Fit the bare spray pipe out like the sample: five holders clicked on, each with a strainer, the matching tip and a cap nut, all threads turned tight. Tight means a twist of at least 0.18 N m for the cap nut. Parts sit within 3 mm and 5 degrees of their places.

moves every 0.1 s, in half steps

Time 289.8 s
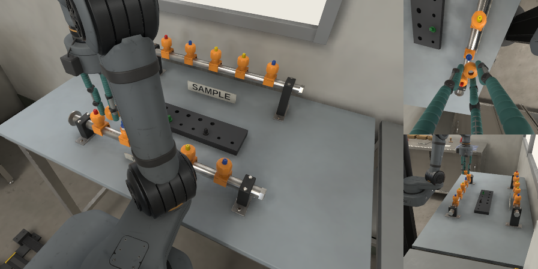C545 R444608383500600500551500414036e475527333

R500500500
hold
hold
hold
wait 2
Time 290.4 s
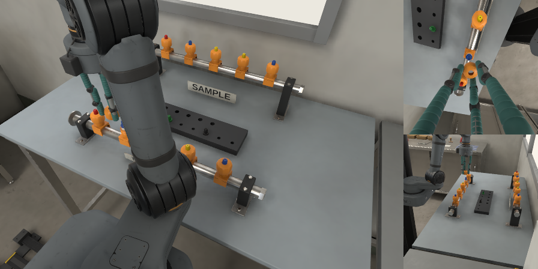C545 R444608383500600500551500414036e475527334

R502500500500496500500
R504500499500488500500
R506500501500480500500
R510500500500474500500
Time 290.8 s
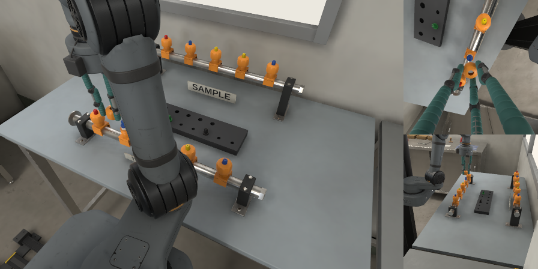C545 R445608383500600500561500420036e475528333

R512500500500470500500
R512498500500468500500
R510500500500470500500
R510504502500470500500
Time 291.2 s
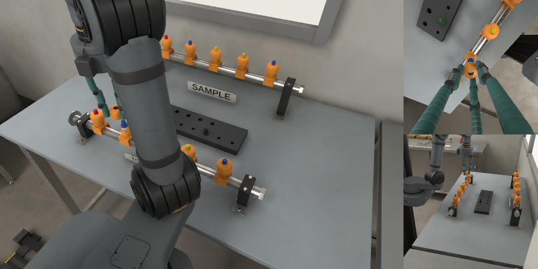C545 R448608383500600500578500437036e477527333

R510514502500470500500
R510524500500474500500
R506532499500484500500
R502536500500492500500
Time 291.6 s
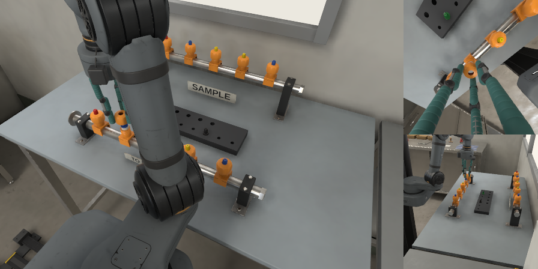C545 R449614384500600500587500451036e478528334

R500532500
R500526500
R500522500500494502500
R500518500500488502500
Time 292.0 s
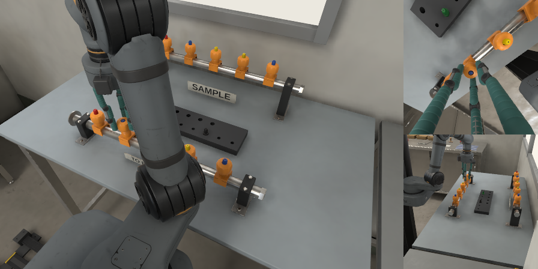C545 R449620384500600500589500454036e478528335

R500516500500478500500
R500512500500468500500
R500506502500464500500
R500506502502464500500
